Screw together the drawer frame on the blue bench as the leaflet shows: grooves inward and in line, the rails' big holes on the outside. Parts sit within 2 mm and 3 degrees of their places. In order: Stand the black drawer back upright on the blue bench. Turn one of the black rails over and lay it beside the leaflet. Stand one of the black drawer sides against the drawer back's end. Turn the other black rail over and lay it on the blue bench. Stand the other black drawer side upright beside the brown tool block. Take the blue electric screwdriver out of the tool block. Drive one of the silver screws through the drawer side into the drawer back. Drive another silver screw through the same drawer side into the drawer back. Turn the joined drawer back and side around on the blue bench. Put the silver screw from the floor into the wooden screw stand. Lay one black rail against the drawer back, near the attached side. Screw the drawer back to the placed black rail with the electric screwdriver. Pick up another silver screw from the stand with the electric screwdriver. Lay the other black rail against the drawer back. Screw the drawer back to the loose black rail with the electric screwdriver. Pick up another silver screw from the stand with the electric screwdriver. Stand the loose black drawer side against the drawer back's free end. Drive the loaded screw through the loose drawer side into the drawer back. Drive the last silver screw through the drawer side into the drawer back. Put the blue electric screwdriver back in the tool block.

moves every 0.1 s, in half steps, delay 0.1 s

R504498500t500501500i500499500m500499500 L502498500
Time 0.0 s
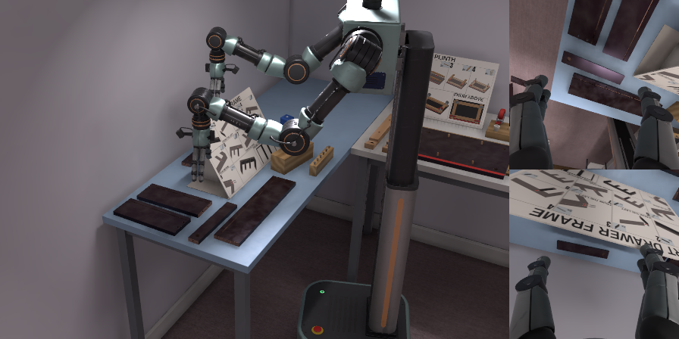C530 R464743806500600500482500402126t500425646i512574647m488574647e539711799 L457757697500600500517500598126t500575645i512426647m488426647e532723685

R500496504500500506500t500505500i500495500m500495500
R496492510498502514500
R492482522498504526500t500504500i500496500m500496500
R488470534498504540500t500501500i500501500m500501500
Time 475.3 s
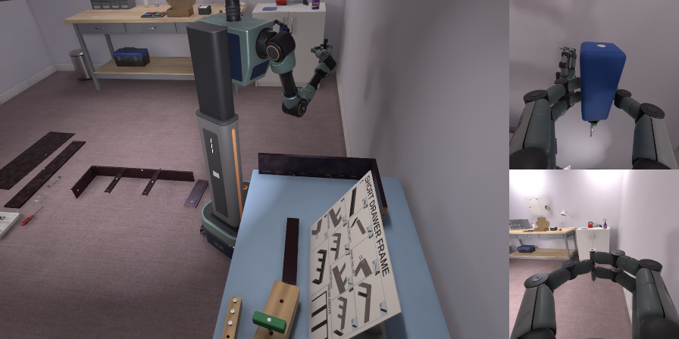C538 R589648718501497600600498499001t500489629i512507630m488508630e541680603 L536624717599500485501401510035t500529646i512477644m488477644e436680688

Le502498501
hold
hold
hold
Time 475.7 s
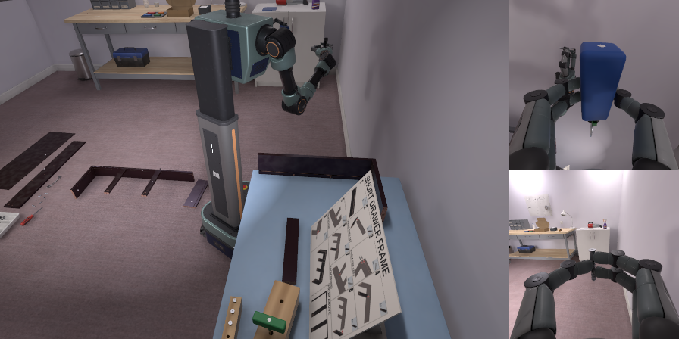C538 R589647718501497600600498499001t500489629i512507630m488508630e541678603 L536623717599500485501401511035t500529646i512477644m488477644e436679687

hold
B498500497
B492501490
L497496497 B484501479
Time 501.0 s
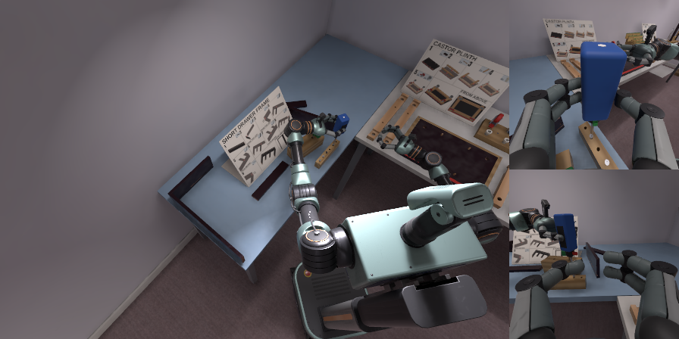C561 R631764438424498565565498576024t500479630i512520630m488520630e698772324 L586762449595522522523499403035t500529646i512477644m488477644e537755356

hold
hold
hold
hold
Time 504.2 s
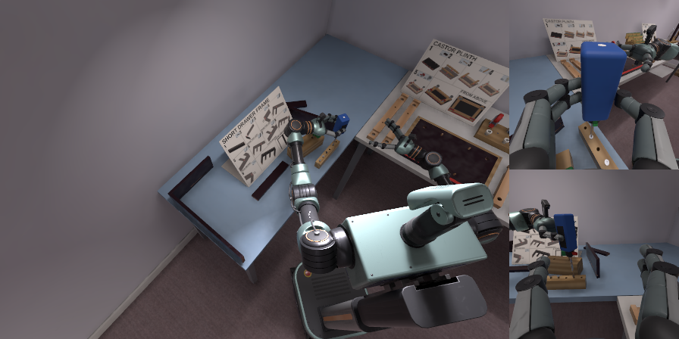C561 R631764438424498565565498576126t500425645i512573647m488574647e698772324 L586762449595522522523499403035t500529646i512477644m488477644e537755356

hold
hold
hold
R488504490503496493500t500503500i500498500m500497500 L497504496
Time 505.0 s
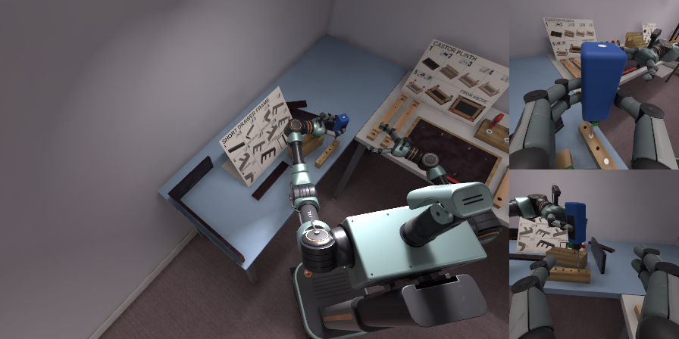C561 R625768433419504559558488581111t500435646i512563647m488563647e696773323 L586762449595523522523498403035t500529646i512477644m488477644e537756356

R436560440508474451500t500506500i500489500m500489500 L499454496
R447570442507476447500t500506500i500488500m500488500 L499448496
R460574445505480444500t500506500i500488500m500488500 L499448496
R475576450500482441500t500507500i500488500m500488500 L499452496
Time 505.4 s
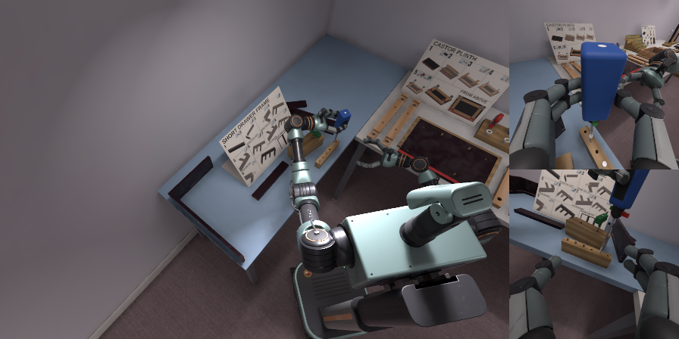C561 R613782421416530546536467587090t500444646i512550647m488551647e686779320 L586754449595523522523499403035t500529646i512477644m488477644e537755357

R489574455496486442500t500508500i500495500m500495500 L499460496
R506568462494492442500t500508500i500495500m500495500 L499470496
R519562463490498443500t500509500 L499480496
R533552464486504444500t500501500i500497500m500497500 L499488496
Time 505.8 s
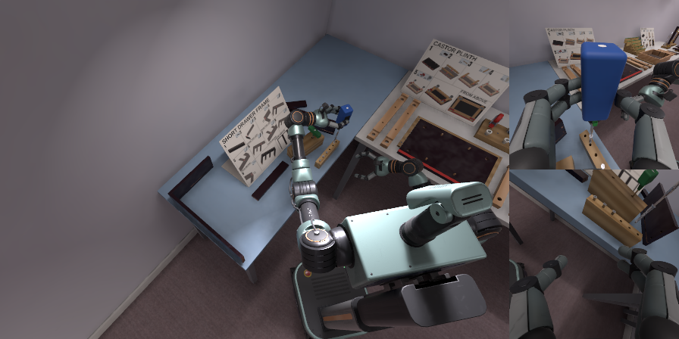C561 R612798413432563538513459590072t500452646i512542647m488542647e674784317 L586747449595523522523499403035t500529646i512477644m488477644e537753358

R543544462484510444500t500514499i500486498m500486498
R549534463481514449500t500504500i500499500m500499500
R549524463480516455500t500514498i500491499m500491499
R541512469485512466500t500497500i500506501m500506501
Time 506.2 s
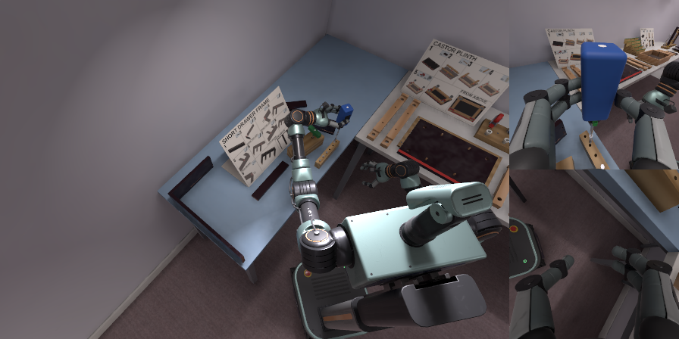C561 R622808405463587532506467594056t500461645i512535646m488535646e660786314 L586746448595523522523499403035t500529646i512477644m488477644e537753358

R528506476489510476500
R516502487t500494501
hold
hold
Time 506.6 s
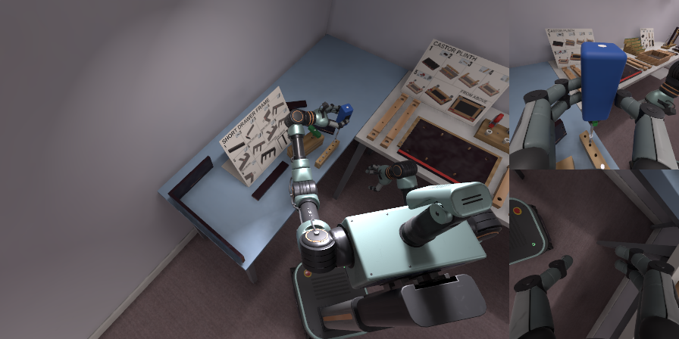C561 R627809401477593528507473596062t500459645i512539647m488539647e653787313 L586746448595523522523499403035t500529646i512477644m488477644e537753358

hold
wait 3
R498498498
hold
hold
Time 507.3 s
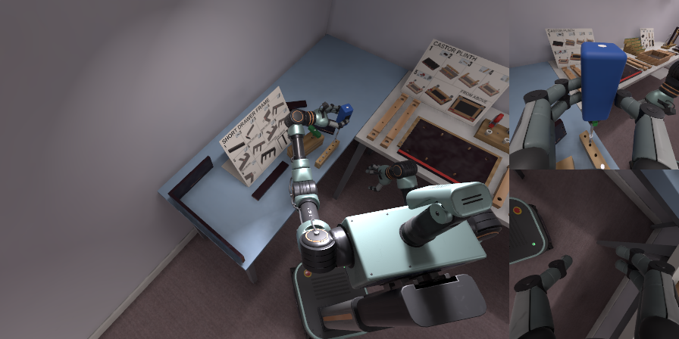C561 R627810401477593528507473596063t500459646i512539647m488540647e653787313 L586746448595523522523499403035t500529646i512477644m488477644e537753358

hold
R502496498 L500494498
R502486498e499488504 L500484498e498486502
R500472498e497472505 L499470496e498472500
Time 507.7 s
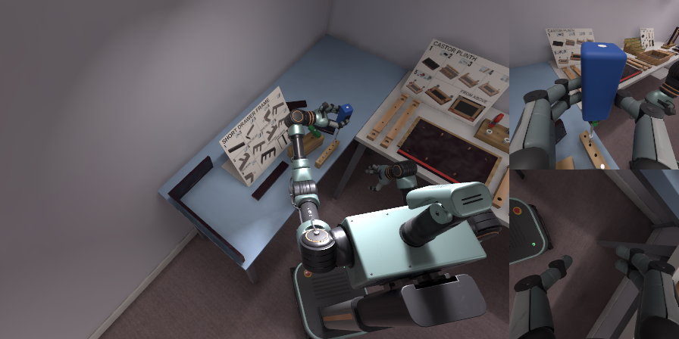C561 R627809401477593528507473596063t500459646i512539647m488540647e653787313 L586746449595523522523499403035t500529646i512477644m488477644e537753358

R500458498e497460505 L499456496e498458500
R500450498e497458507 L499448494e498454502
R500446498e498458509 L499442496e499452504
R500452498e497458507 L500448498e498454502
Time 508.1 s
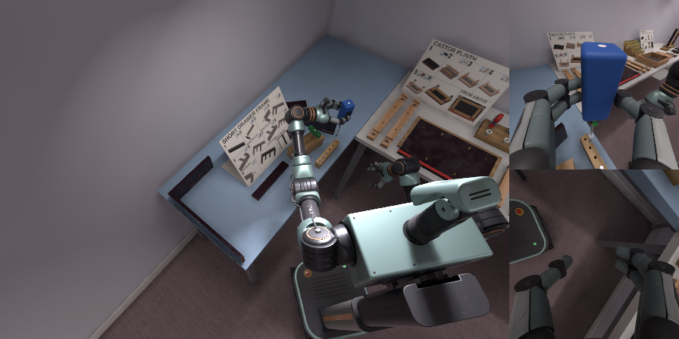C561 R627802402477593528507473596063t500459646i512539647m488540647e653780313 L586738449595523522523499403035t500529646i512477644m488477644e537746359

R500458498e498458502 L500456498e498456502
R500458498e498458502 L499458496e500456500
R499458496e498458502 L499456496e500456500
R501456496e498458502 L499454496e498456502
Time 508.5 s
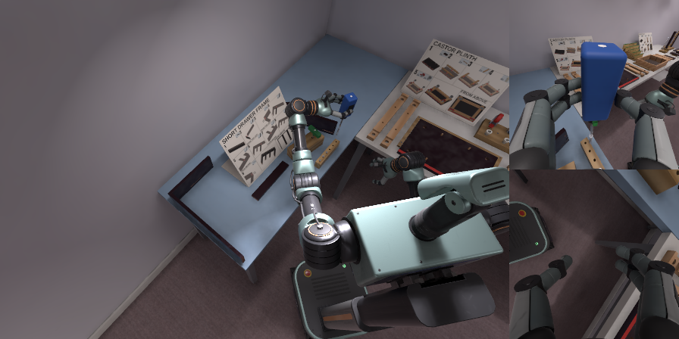C561 R627792402477593528507473596063t500459646i512539647m488540647e652771314 L586729449595523522523499403035t500529646i512477644m488477644e537737359

R501456496e499458504 L499456496e498456502
R500456498e499458504 L501456496e500456502
R500458498e499458504 L501456496e500456502
R500460498e498458502 L499456496e498456502
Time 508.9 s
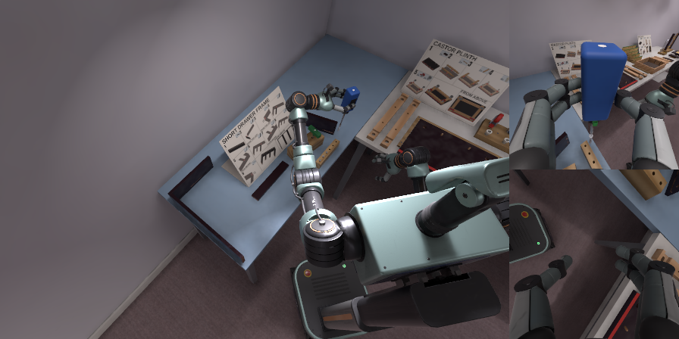C561 R627784402477593528507473596063t500459646i512539647m488540647e653763314 L586720449595523522523499403035t500529646i512477644m488477644e537728359

R500458498e498456502 L499456496e498454502
R499460496e498456500 L499458496e498454500
R501468496e500458498 L499468496e500458500
R502482498e500474500 L499480496e498474500
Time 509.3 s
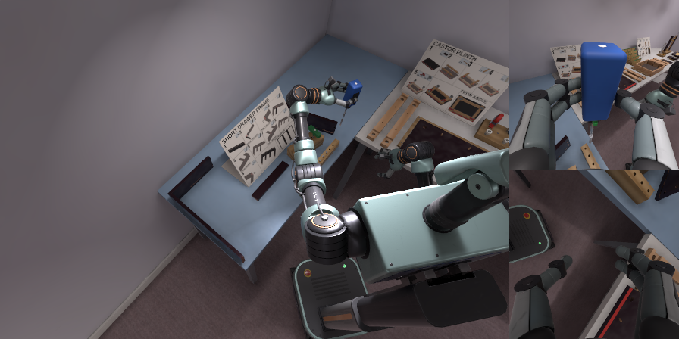C561 R627775402477593528507473596063t500459646i512539647m488540647e652754313 L586712449595523522523499403035t500529646i512477644m488477644e537719359

hold
R500498498
hold
hold
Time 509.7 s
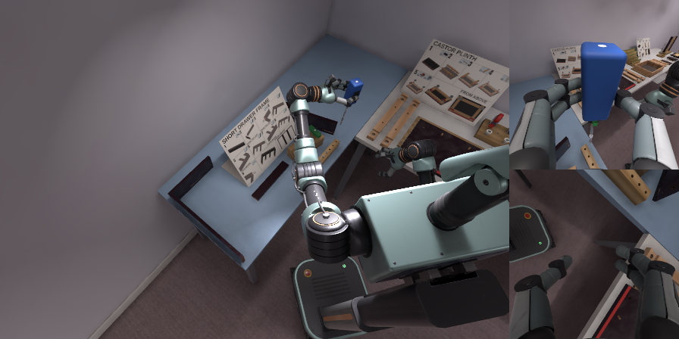C561 R627774402477593528507473596063t500459646i512539647m488540647e653750313 L586710448595523522523499403035t500529646i512477644m488477644e537717358

hold
B500500502
B501502509
B502503520
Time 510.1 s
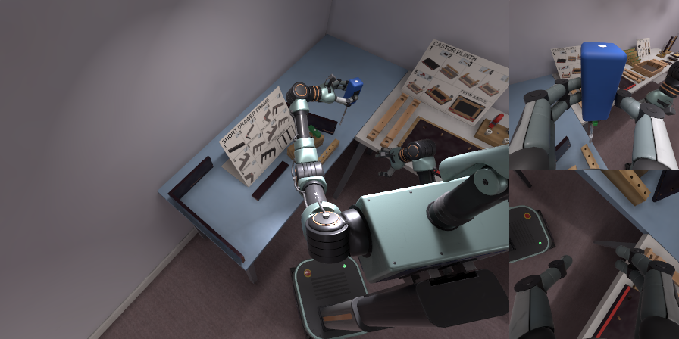C561 R627773402477593528506473596063t500459646i512539647m488540647e653751313 L586710448595523523523499403035t500529646i512477644m488477644e537717358

B504505530
B505507539
B506509548
B506510557
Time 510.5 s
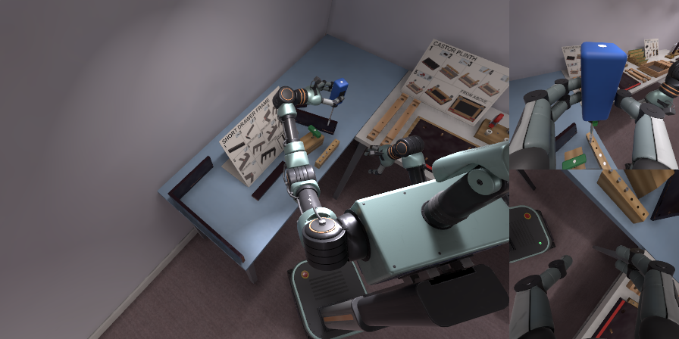C561 R613774405475593526498473596063t500459646i512539647m488540647e649750318 L568710448592523531532499405035t500529646i512477644m488477644e529716354

B507511564
B507513569
B508514575
B508514579
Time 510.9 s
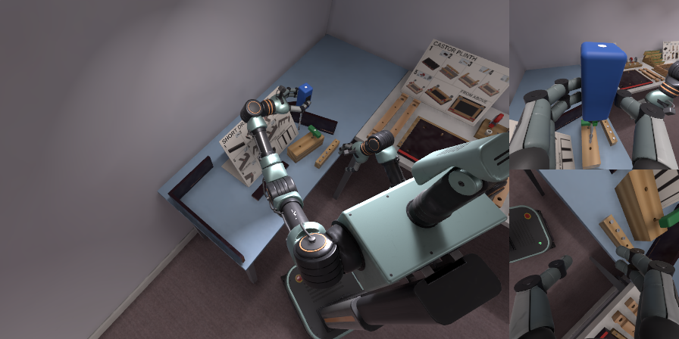C561 R585773408470593521480473594063t500459646i512539647m488540647e637750329 L533710441585523548550499413035t500529646i512477644m488477644e513717343

B509514583
B509515585
B509515584
B508516585
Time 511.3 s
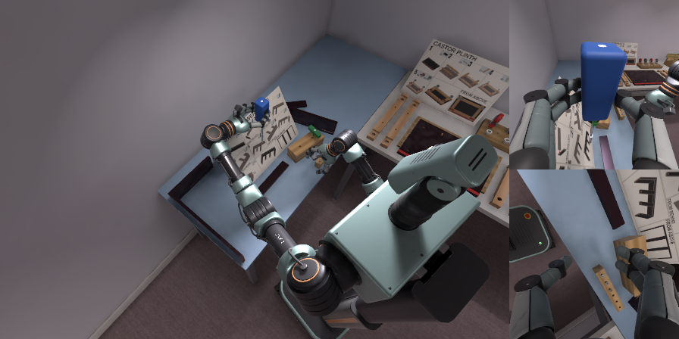C561 R550774404466593513458473586063t500459646i512539647m488540647e619750339 L491710424571523567569499427035t500529646i512477644m488477644e496717324

B508515582
B508514578
B508513574
B507512568
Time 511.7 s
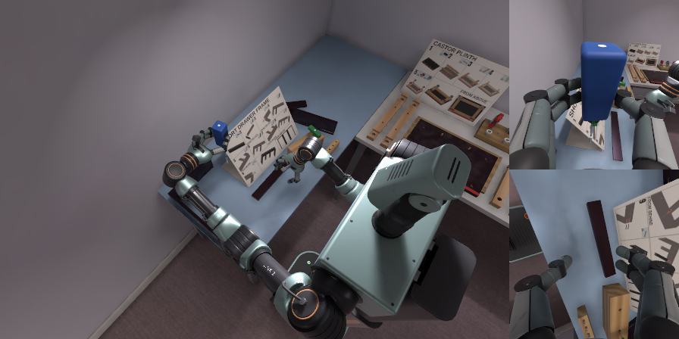C561 R516773391464593505439473574063t500459646i512539647m488540647e599750345 L454710396553523582584499446035t500529646i512477644m488477644e483717300

R504498499500500500500 B507511562
B506510555
B505508548
B504506537
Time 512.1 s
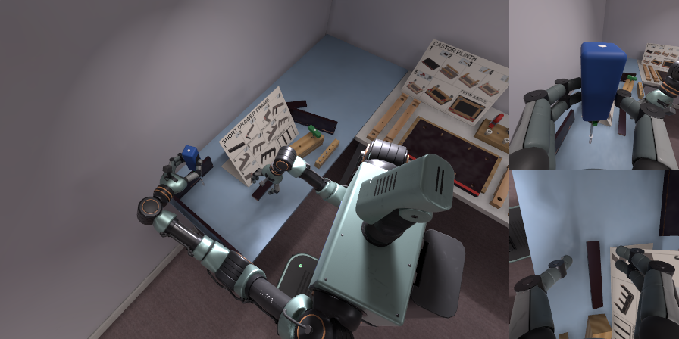C561 R494773377464593498427473562063t500459646i512539647m488540647e583750346 L432710372538523590592499461035t500529646i512477644m488477644e477717281

B503505529
B502504519
B501502509
hold
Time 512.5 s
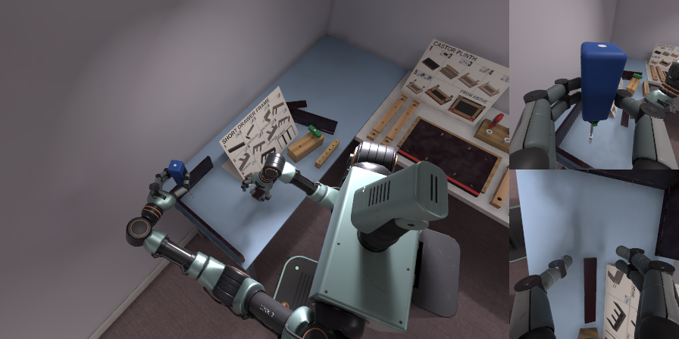C561 R486773370464593496422473556063t500459646i512539647m488540647e575750345 L424710360531523592595499468035t500529646i512477644m488477644e475717271

hold
R506508509501500496500
R510518518504502491500
R518532535507502482500
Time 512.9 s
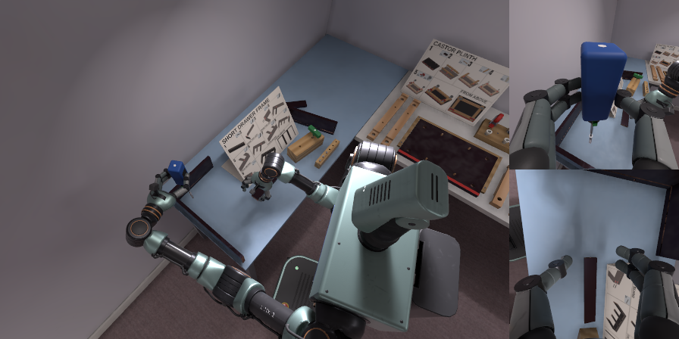C561 R486775371466594496422474556063t500459646i512539647m488540647e575750345 L424710360531523592595499468035t500529646i512477644m488477644e475717271

R527546550507504476500
R534552562509506474500
R538552572510506471500
R543548577512508469500
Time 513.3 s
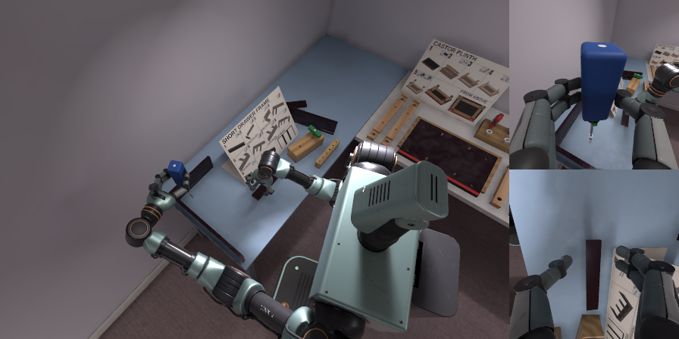C561 R492784382482598502420484558063t500459646i512539647m488540647e574750354 L424710360531523592595499468035t500529646i512477644m488477644e475717271

R545540576512510471500
R546532572511510473500
R543526567509508476500
R533518550507506482500
